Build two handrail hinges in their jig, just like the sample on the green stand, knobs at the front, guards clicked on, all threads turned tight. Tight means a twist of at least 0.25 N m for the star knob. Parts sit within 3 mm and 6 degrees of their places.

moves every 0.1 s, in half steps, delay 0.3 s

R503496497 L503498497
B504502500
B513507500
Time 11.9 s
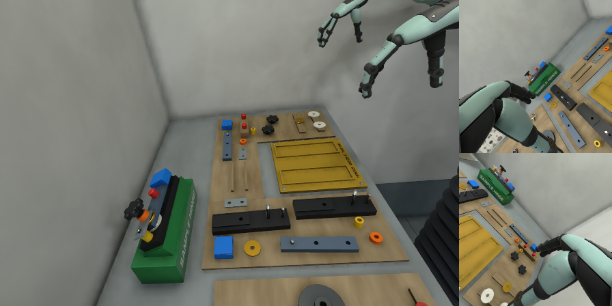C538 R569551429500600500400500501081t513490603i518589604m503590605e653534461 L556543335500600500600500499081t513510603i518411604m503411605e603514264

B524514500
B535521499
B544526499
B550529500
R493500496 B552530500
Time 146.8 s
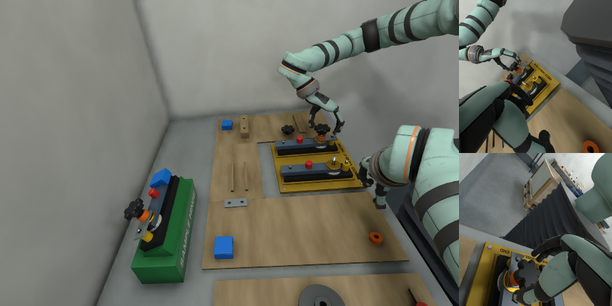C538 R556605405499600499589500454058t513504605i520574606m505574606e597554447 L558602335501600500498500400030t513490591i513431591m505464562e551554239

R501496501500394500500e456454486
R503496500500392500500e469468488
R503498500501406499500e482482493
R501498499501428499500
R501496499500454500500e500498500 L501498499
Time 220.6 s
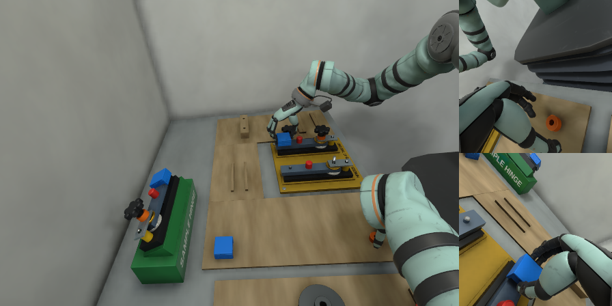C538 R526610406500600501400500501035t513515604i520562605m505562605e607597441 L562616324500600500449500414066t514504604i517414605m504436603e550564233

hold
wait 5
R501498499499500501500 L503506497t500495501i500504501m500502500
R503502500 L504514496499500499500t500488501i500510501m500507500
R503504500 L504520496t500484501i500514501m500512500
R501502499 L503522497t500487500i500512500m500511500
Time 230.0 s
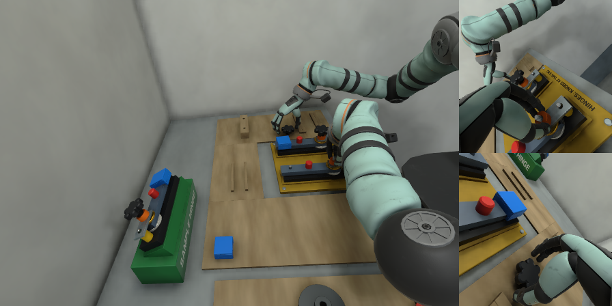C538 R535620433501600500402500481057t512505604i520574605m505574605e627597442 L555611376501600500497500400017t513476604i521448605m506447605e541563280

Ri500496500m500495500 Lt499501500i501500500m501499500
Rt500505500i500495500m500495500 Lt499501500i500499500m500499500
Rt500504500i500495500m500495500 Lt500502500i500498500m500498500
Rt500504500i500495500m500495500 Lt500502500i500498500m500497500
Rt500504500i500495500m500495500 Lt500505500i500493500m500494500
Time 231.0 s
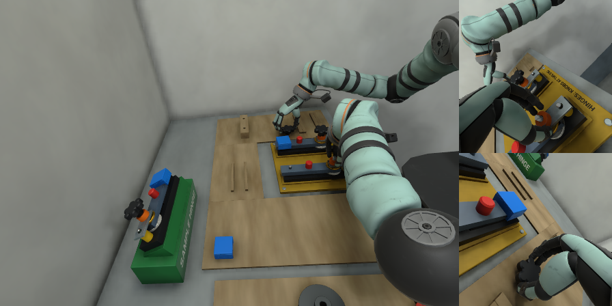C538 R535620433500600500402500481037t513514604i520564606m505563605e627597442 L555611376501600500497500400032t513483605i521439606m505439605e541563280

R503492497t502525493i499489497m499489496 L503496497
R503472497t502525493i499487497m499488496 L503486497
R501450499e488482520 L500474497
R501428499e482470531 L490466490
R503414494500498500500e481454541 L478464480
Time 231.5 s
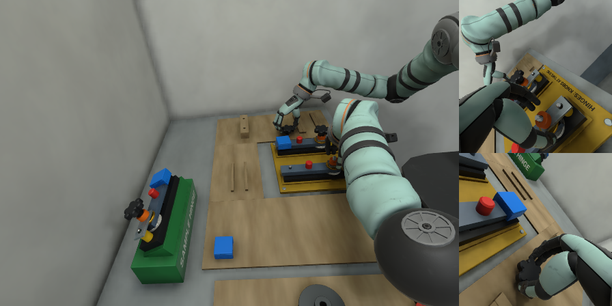C538 R535620433500600500402500481033t513517604i520562605m506561605e627597442 L555611376501600500497500400048t513491605i520431605m505430605e541563280

R512418472500480500500e484450538 L451478464
R521434444500458500500e484458529 L425498445
R531462414500434500500e481478515 L405508430
R539486393500414500500e474492505 L394512422
R543496383499406499500e460498502 L391512419
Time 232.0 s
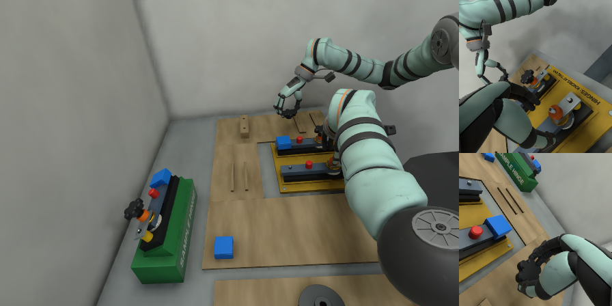C538 R536602430500600500403500475033t512517604i520562605m505561605e623587450 L549604372501600500497500400048t513491605i520431605m505430605e539558275

R546498381499404499500e443498499 L388510419
R546498378499402499500e425498494 L387510420
R545498379499404499500e410498487 L390510420500500503500
R542498390497412500500e404502478 L390512417
R536500407497424500500e411508469 L391512419
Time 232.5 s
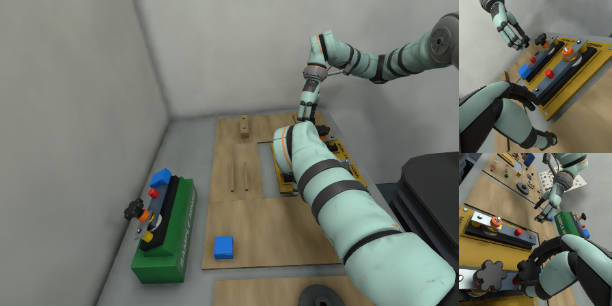C538 R546598403500600502447501415033t512517604i520562605m505561605e614584453 L520608351502600500497500400048t513491605i520431605m505430605e540560259

R525514434499448499500 L400508427
R515526461499470499500 L413506439
R510518482497486500500 L443512458
L471514478
L489508491
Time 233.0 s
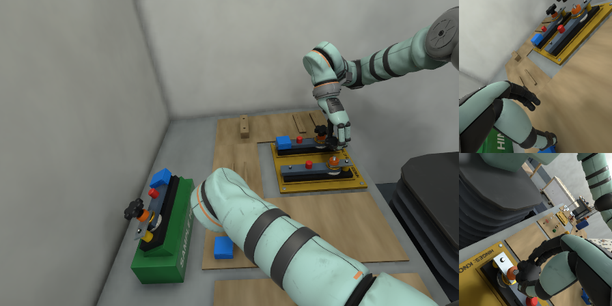C538 R555599377500600502517502402033t512517604i520562605m505561605e593584447 L489611330501600501497501400048t513491605i520431605m505430605e540562259

hold
hold
hold
Re494482511
Re489444532
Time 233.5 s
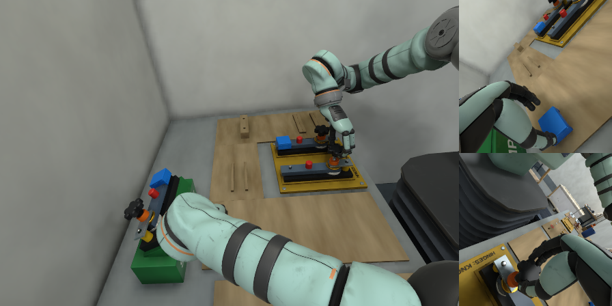C538 R556602375500600501523501403033t512517604i520562605m505561605e592586446 L480614324501600500497500400048t513491605i520431605m505430605e540562265

R501498499e485414542
Re484406538
Re482402531
Re481404521
Re481410512
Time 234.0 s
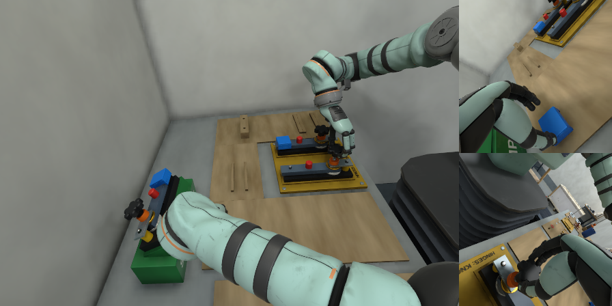C538 R556602375500600501523501403033t512517604i520562605m505561605e590576452 L480614324500600500497500400048t513491605i520431605m505430605e540562265

Re481414507
Re482422501
Re483430497
Re483442491
Rm500489497e485456490
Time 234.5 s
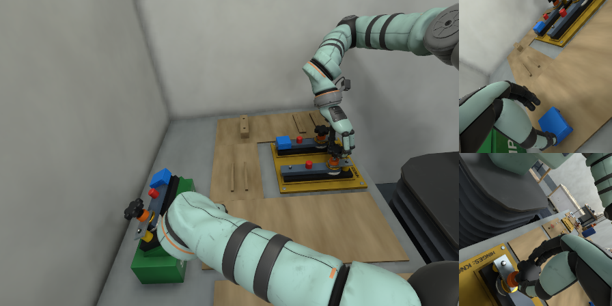C538 R556602375500600501523501403033t512517604i520562605m505561605e586550457 L480614324500600500497500400048t513491605i520431605m505430605e540562265

hold
hold
hold
hold
R503498500
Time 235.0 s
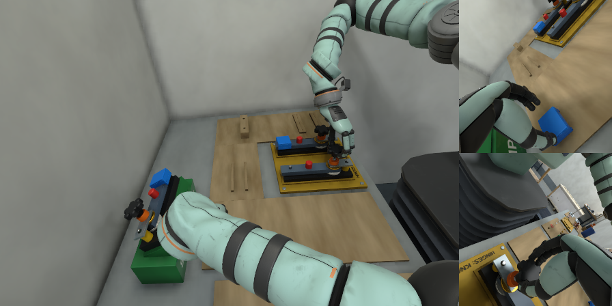C538 R556602375499600501523501403033t512517604i520562605m506561605e583536456 L480614324500600500497500400048t513491605i520431605m505430605e540562265

R503502503499500499500
R503502503
R503502500
R501504496
R500504494
R501504496
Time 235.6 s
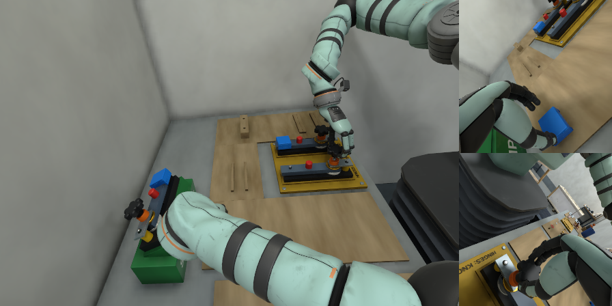C538 R556603375500600500523500403033t512517604i521562605m506561605e583537456 L480614324500600500497500400048t513491605i520431605m505430605e540562265

R504504499
hold
hold
Rt502519495i499490498m499492498 Lt499502499i500497500m500498500
Rt501507499i500497499m500497499 Lt499503499m500497500
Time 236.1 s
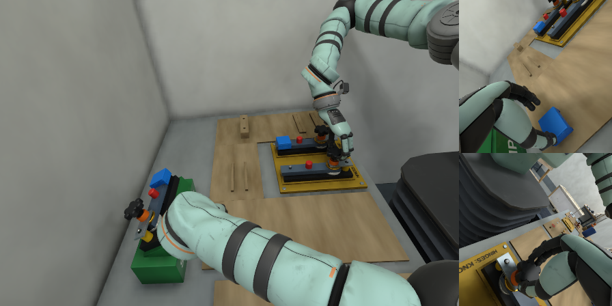C538 R556605375500600500523500403032t512516604i521562605m506561605e583538456 L480614324500600500497500400048t513491605i520431605m505430605e540562265

Rt500499500i500501500m500501500 Lt500502500
Rt500499500i500501500m500501500
Rt500499500i500502500m500502500
Rt500499500i500503500m500502500
Rt500495500i500506500m500505500
Rt501489500i500510500m500510500
Rm500510500
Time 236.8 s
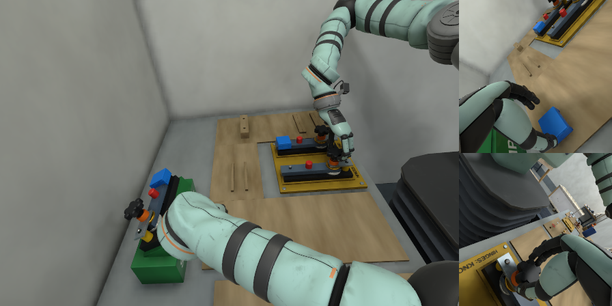C538 R556605375500600500523500403038t512513604i521564605m506563605e583538456 L480614324500600500497500400053t513494604i520428605m505428605e540562265

Rt500495500i499505500
Rt500499500
hold
R501496499500496500500t500501500 L503498497
R501494499500478500500 L504504496
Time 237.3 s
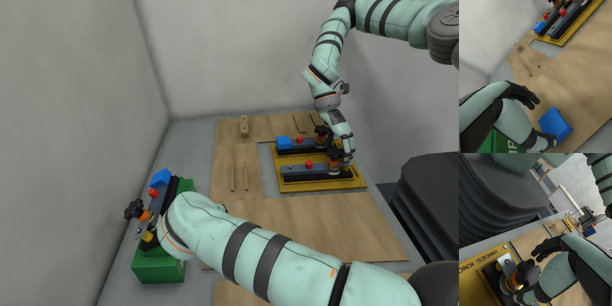C538 R556605375500600500523500403058t513504605i520574605m506574605e583538456 L480614324500600500497500400053t513494605i520428605m505428605e540562265

R503494497500456500500 L506512494500502503500
R504494499500430500500 L504518496
R503496500500408500500 L503522494
R503496500500400500500e426516449 L503518497
R503496500500398500500 L503512497
R503496500501398501500
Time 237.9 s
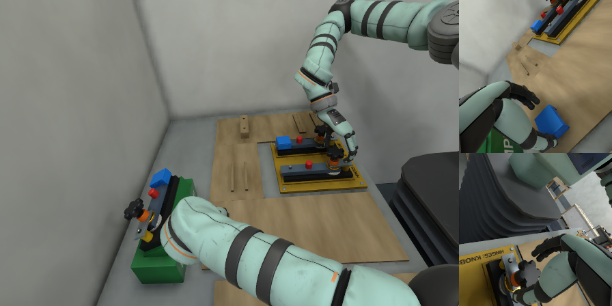C538 R556604375500600500553500415058t513504604i520574605m506574605e577541453 L480617323499600500497500400053t513494605i520428605m505428605e540563265

R503498500501398501500
R501498501501398501500
R500496500501398501500
R500496500501398501500
R500498500501398501500
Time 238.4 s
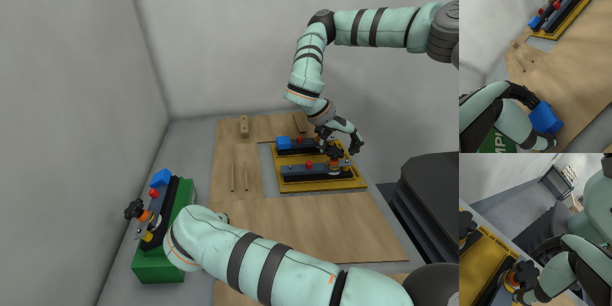C538 R556604376500600499600500495058t513504604i520574605m506574605e559544439 L480621323499600500496500400053t513494605i520428605m505428605e541565266

R500498500501400501500e468478450
R500496500500400500500e474464453
R500496500500400500500e481462460
R500496500501404501500
R500496500501422501500e493488484
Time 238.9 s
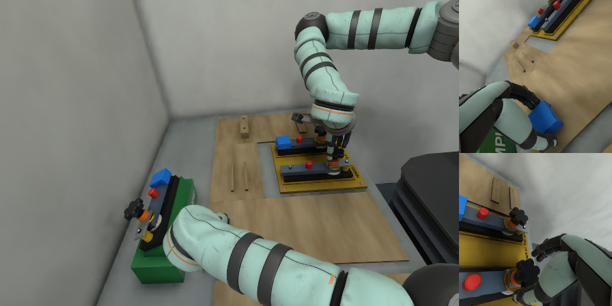C538 R556604376500600499560500580058t513504604i520574605m506574605e548541424 L480621323499600500496500400053t513494605i520428605m505428605e541565266

R500498500500444500500
R501498499500470500500
hold
hold
hold
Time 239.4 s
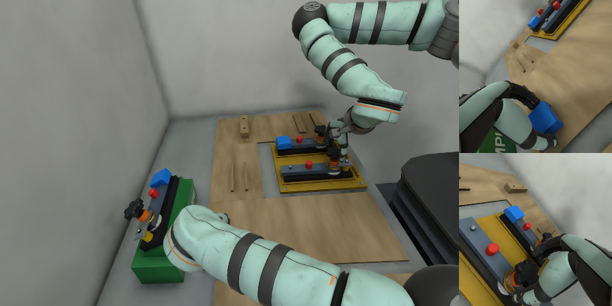C538 R555604376500600500485500599058t513504604i520574605m506574605e545535418 L480621323499600500496500400053t513494605i520428605m505428605e541565266

hold
hold
R503498503 L506496500
hold
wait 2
Rt500505500i500495500m499495500
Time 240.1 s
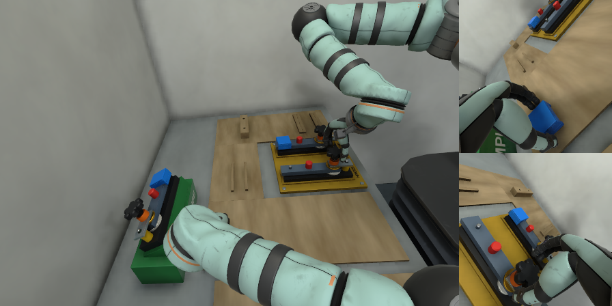C538 R555604376500600500481500598058t513504604i520574605m506574605e545535418 L480621323499600500496500400053t513494605i520428605m505428605e541565266

R503498497
Rt500505500i500495500m500495500
R501498499500502500500t500504500i500495500m500495500
Rt500504500i500495500m500495500
Rt500504500i500495500m500495500
Rt500504500i500495500m500495500
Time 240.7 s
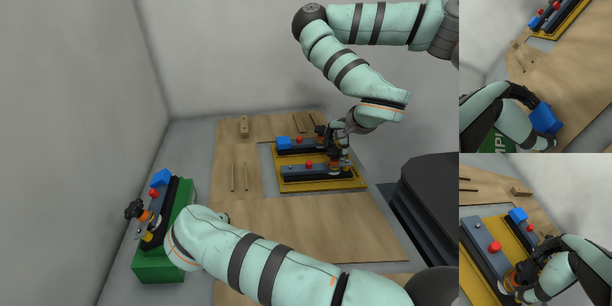C538 R555604376500600500481500598049t513509605i520570605m505570605e545535418 L480621323499600500496500400053t513494605i520428605m505428605e541565266

Rt500504500i500495500m500495500
Rt500499500i500495500m500495500
R501498499500504500500t500504499i500498499m500498499
R503498497500522500500t501514498i500494499m500494498
R504498499500544500500t502524495i499491498m500491497
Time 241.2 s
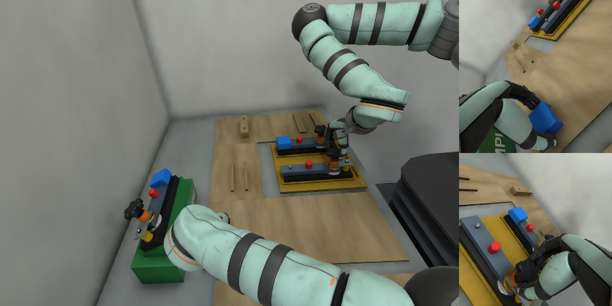C538 R555604376500600500482500598037t513513605i520563605m505563605e545535418 L480621323499600500496500400053t513494605i520428605m505428605e541565266

R504498499500570500500t503521495
R504498499500592500500t502516497i499493499m499492498
R504496501500602500500t502517496i499492498m499491497
R504496501500602500500t502520496i499490498m499489497
R504498499500602500500t503522494i499489497m500488496
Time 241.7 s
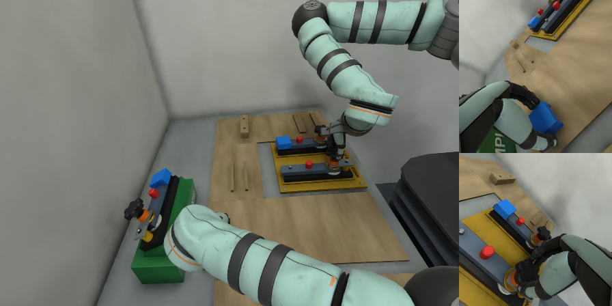C538 R555605376500600500514500599034t512516604i520561605m506562605e545534418 L480621323499600500496500400053t513494605i520428605m505428605e541565266

R506498497500602500500
R506498497500602500500t503520495i499491498m499490497
R504496499500602500500t503521495i499491498
R504496499500604500500t503523494m499489496
R504498499500602500500i499490498
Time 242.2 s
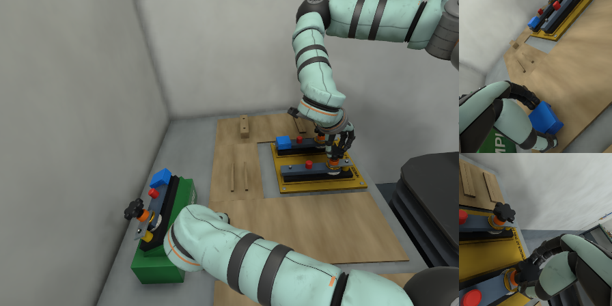C538 R556605376500600500590500543033t513516604i520560605m506561605e550533427 L480621323499600500496500400053t513494605i520428605m505428605e541565266

R504498499500602500500
R506498497500602500500e565488556
R503498497500602500500
R503498497500598500500
R504496499500580500500
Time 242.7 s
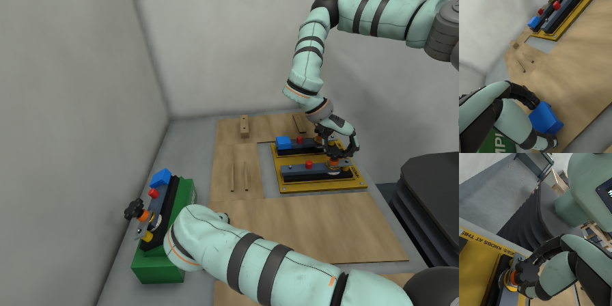C538 R556605375500600500586500449033t512515604i519560605m505561605e565533444 L480621323499600500496500400053t513494605i520428605m505428605e541565266

R506496497499556501500
R506496497499530501500
R506496497
R506496497500500500500
hold
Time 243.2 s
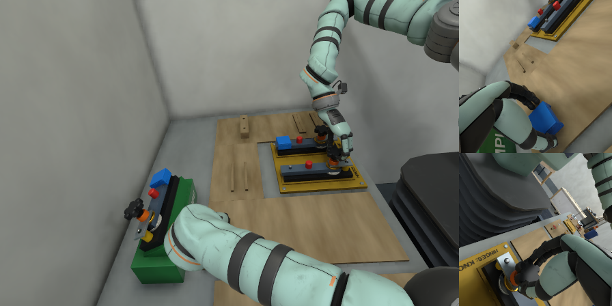C538 R555605375500600500522500403033t512515604i519560605m505561605e580529454 L480621323499600500497500400053t513494605i520428605m505428605e540565266

Rt503518496i500493498m500492497
Rt501506499i500498499m500497499
Rt500499500i500501500m500501500
Rt500499500i500501500m500501500
Rt500499500i500501500m500501500
Rt501498500i500502500m500502500
Rt501495500i500505500m500505500
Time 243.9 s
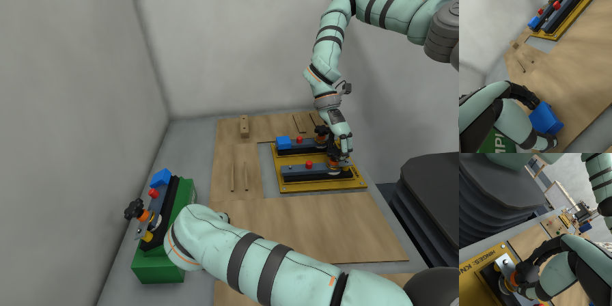C538 R556605375501600499518499402037t511513604i519562605m505563605e581529454 L480621323499600500496500400053t513494605i520428605m505428605e540565266

Rt502490500i500511500m500510500
Rt502492500
Rt501496500m500506500
hold
hold
R503498497500496500500
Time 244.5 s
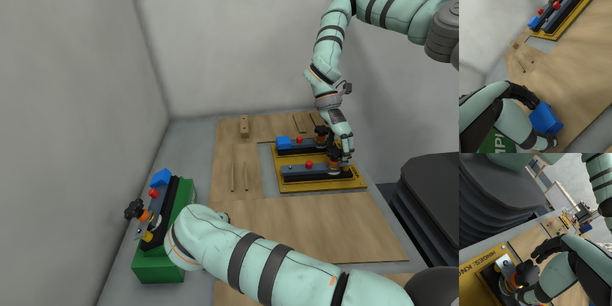C538 R556604375500600499518499402055t512505604i520572605m505572605e581529454 L480621323499600500496500400053t513494605i520428605m505428605e540565266

R503498497500478500500
R503496500501456501500
R503496500501428501500e450508474
R503496500500408500500 L503496497
R503496500501398499500
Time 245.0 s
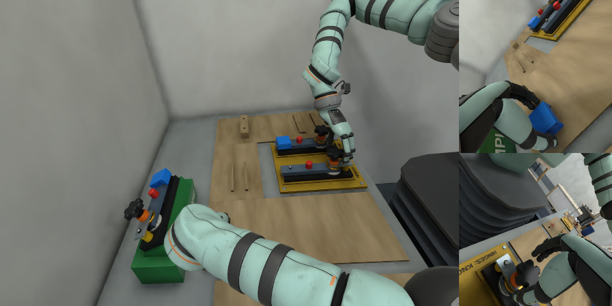C538 R556605375500600499525499403058t513504604i520574605m505574605e580530454 L481621323499600500496500400053t513494605i520428605m505428605e540565266

R503496500500396500500
R503496500500396500500e432506438
R503498500501396501500
R503498500501396501500
R501498501501398501500
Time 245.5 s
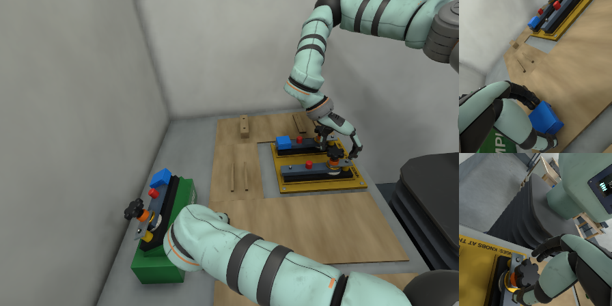C538 R556604376500600499589499454058t513504604i520574605m505574605e564533444 L480621323499600500496500400053t513494605i520428605m505428605e540566265

R499496501501398501500
R500498500501398501500
R500498500501396501500
R500496500501398501500
R500496500500398500500
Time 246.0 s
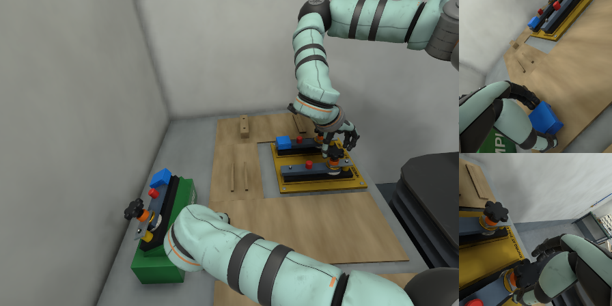C538 R556604376500600499587500548058t513504604i520574605m505574605e550534428 L480621323499600500496500400053t513494605i520428605m505428605e540565266

R500498500500402500500
R500498500501420501500
R501498499501444501500
R501498499500472500500
R503496500500492500500
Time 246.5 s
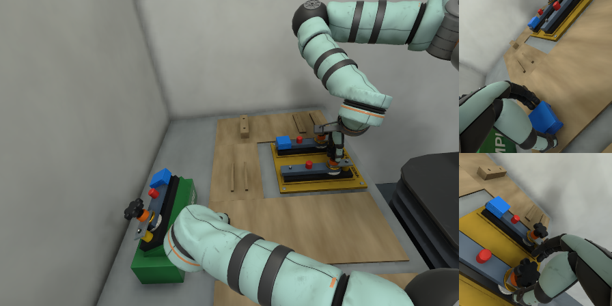C538 R555604376501600500508500600058t513504604i520574605m505574605e545534418 L480621323499600500496500400053t513494605i520428605m505428605e540565266

R503496500
hold
hold
Re499482493
Re497458483
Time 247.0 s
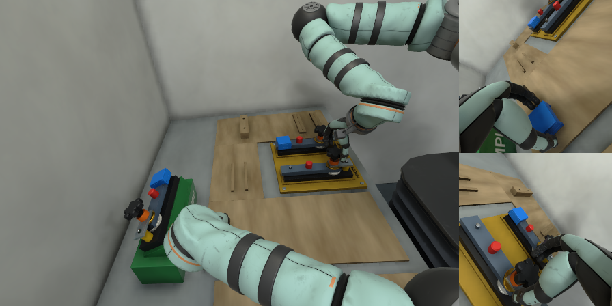C538 R555604376500600500482500598058t513504604i520574605m505574605e545535417 L480621323499600500496500400053t513494605i520428605m505428605e540565266

Re498448474
Re499448470
Re500460477
hold
hold
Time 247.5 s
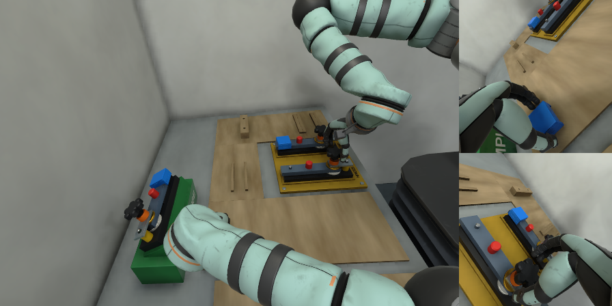C538 R555604376500600500482500598058t513504604i520574605m505574605e544527414 L481621323499600500496500400053t513494605i520428605m505428605e541565266

hold
hold
R501498499500498500500t500504500i500497500m500498500
R501498499500496500500t500506500i500494500m500495500
R500498500499496501500t500506500i500494500
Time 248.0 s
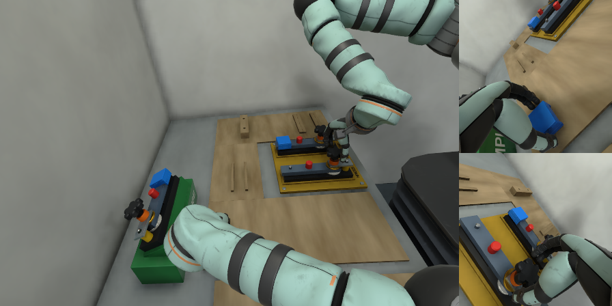C538 R555604376500600500482500598058t513504604i520574605m505574605e544522411 L480621323499600500496500400053t513494605i520428605m505428605e541565266

R501498501499496501500t500505500i500494500m500495500
R503498500t500505500i500495500m500495500
R501498499500498500500t500504500i501495500m500495500
R501498499t500504500i501496500m500495500
R503498500500498500500t500504500i500496500m500495500
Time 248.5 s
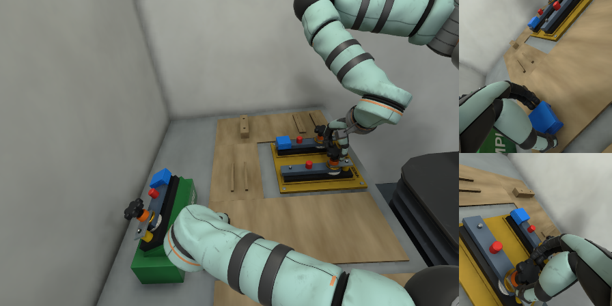C538 R555605376500600499479501598045t513511604i519566605m505568605e544522411 L480621323499600500496500400053t513494605i520428605m505428605e541565266

Rt500499500i500501500m500495500
R501498499500502500500t500504500i499499500m500499500
R501498499500522500500t501514498i499494499m500495498
R503498500500544500500t502523495i499489498m500491497
R504498501500570500500
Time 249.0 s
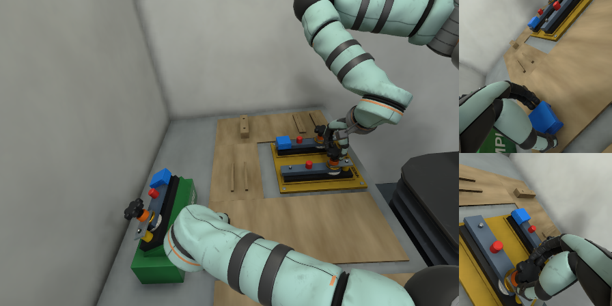C538 R555605376500600499478501597038t513513605i520563605m505563605e544523411 L480621323499600500496500400053t513494605i520428605m505428605e541565266

R504496501500592500500t502516497i499492499m499493498
R506496500500602500500t502516497m499493498
R506498500500604500500t502519495i499491498m499492497
R504498499500602500500t502522494i499489497m500490497
R504498499500602500500t502523494
